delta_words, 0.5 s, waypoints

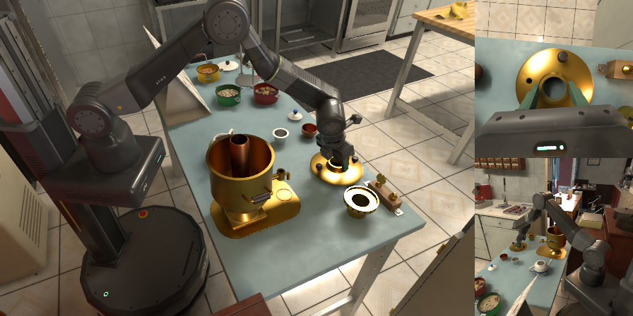R 301 691 716, 30 93 20, 55 0 -83, 57. Camera 722, -3 68 74, 100 4 0

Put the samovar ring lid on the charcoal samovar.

R left 76 up 164 near 68 cw 20 close 12
